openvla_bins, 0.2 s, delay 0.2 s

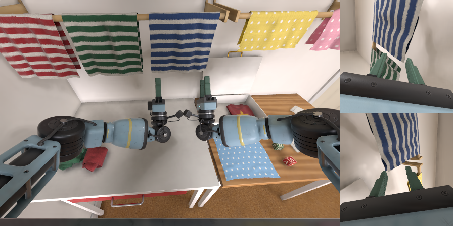R 143 -132 541, -4 -100 0, 5 0 -100, 44. L -48 -124 536, -3 -100 -1, -6 -1 100, 45. Base. Head 0 45. Camera 750, 0 -71 -71

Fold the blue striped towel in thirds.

127 123 131 128 128 128 101 127 123 130 128 128 128 105 128 128 128 128 128
